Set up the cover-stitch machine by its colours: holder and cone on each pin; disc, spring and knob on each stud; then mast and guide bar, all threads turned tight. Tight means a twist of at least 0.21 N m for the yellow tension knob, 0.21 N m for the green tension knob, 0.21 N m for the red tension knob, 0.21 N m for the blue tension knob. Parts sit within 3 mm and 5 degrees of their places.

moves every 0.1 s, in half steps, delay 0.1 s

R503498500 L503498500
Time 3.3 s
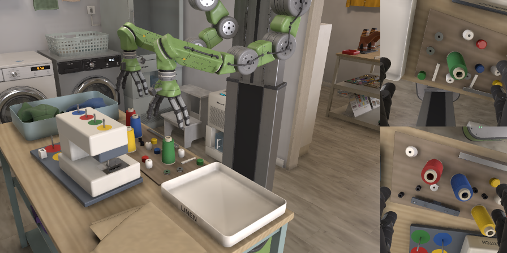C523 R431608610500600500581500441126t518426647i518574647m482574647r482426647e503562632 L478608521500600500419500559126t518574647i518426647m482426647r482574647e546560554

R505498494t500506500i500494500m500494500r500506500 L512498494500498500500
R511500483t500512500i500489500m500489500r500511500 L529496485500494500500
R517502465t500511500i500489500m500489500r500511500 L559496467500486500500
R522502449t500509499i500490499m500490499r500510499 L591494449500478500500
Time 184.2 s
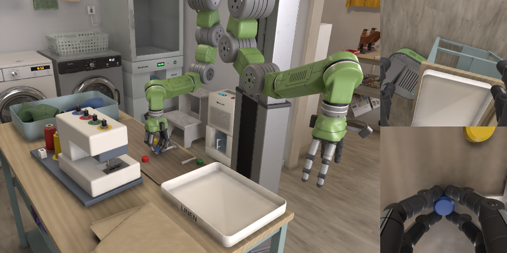C523 R464655555500600500580500560000t518492648i518509648m482510647r482490647e511587616 L584605434500600500439500421126t518574647i518426647m482426647r482574647e554564501

Rt500504498i500495498m500494498r500504498
Rt500508497i500490495m500488496r500509496
Rt500509497i500490495m500488495
R499492502
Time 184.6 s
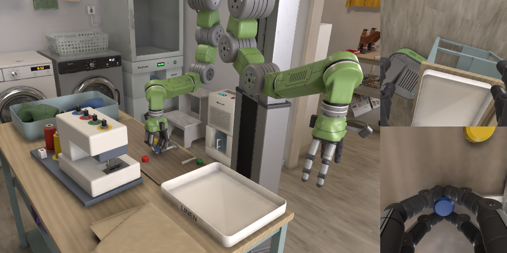C523 R464655555500600500580500560000t519494647i518507647m482507646r482493646e511587616 L584605434500600500439500421126t518574647i518426647m482426647r482574647e554564501

R497480500
R491462498500496500500m500492497
R481444495500492500500
R471422492500480500500
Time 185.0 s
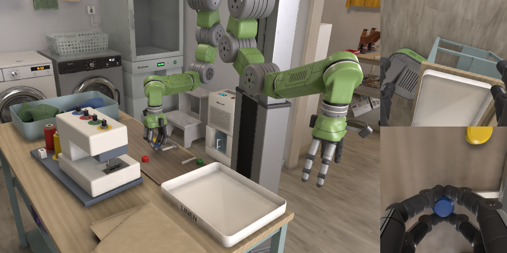C523 R462647555500600500578500563000t519494647i518507647m482505646r482494646e510586614 L584605434500600500439500421126t518574647i518426647m482426647r482574647e554564501

R459400488500460500500
R451390485500440500500
R446386481500422500500
R437390476502410501500
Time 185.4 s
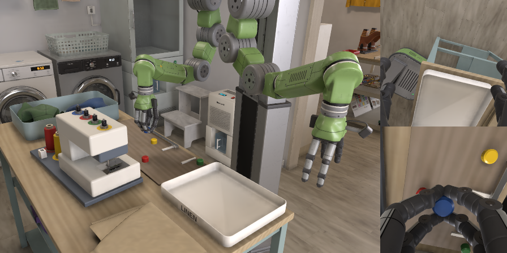C523 R453627551500600499552500585000t519495647i518507647m482505646r482494646e505582609 L584605434500600500439500421126t518574647i518426647m482426647r482574647e554564501

R429396470502406501500
R421404464500406500500
R414410458500404500500
R408422456500404500500
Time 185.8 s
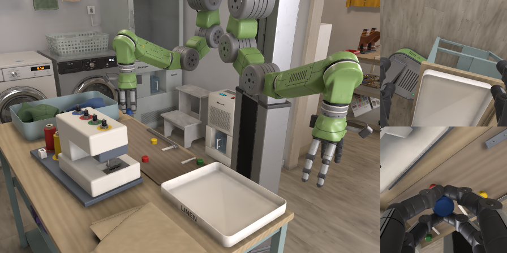C523 R437605544500600500485500599000t519495647i518507647m482505646r482494646e492568597 L584605434500600500439500421126t518574647i518426647m482426647r482574647e554564501

R403432452500404500500
R400440450499410502500
R399446447499420502500
R405460449499438502500
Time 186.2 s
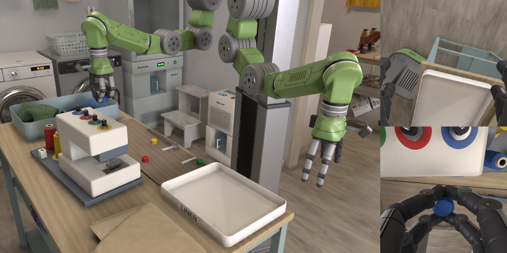C523 R413590531501600501421500562000t519495647i518507647m482505646r482494646e469544579 L584605434500600500439500421126t518574647i518426647m482426647r482574647e554564501

R416478455498460503500e433422456 Le500502500
R437498466498480503500
R465516480498492503500
R486522495
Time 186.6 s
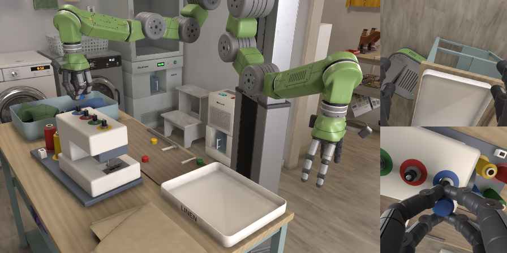C523 R399588523501600501411500545000t519495647i518507647m482505646r482494646e458532572 L583605434500600500439500421126t518574647i518426647m482426647r482574647e554564501

R497512500
hold
hold
R502502501
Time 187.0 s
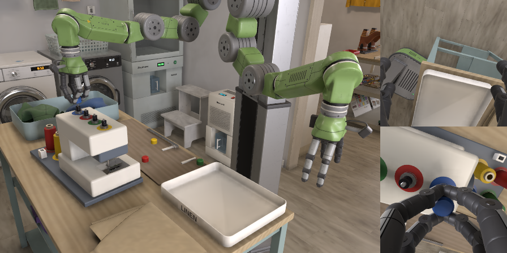C523 R398589523500600501411500545000t519495647i518507647m482505646r482494646e458533571 L584605434500600500439500421126t518574647i518426647m482426647r482574647e554564501

hold
hold
R502506504
R502512504
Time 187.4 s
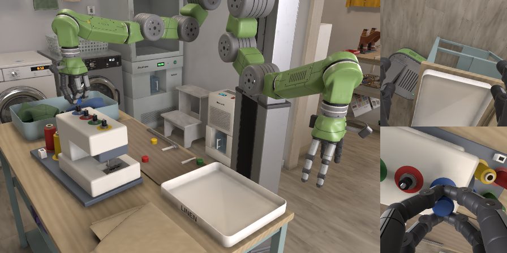C523 R398590522500600500411500545000t519495647i518507647m482505646r482494646e458533571 L584605434500600500439500421126t518574647i518426647m482426647r482574647e554564501

R502514504
R500510503497504500500
R500506503498532499500
R500502503500566500500
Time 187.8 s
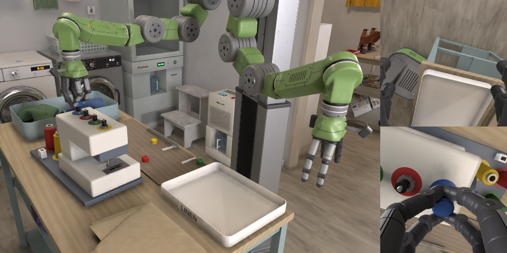C523 R398593522500600500413500549000t519495647i518506647m482504646r482494646e458535572 L584605434500600500439500421126t518574647i518426647m482426647r482574647e554564501

R500502503500594500500
R500502503500610500500
R500502503500616500500
R500502503500618500500
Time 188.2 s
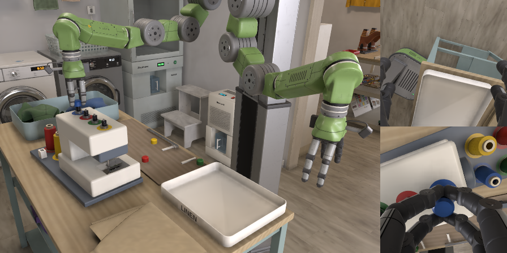C523 R398593522500600500478500597000t519495647i518506646m482504646r482495646e457539572 L584605434500600500439500421126t518574647i518426647m482426647r482574647e554564501

R500500503500618500500
R500502503500620500500
R500502503500618500500
R500500503500618500500
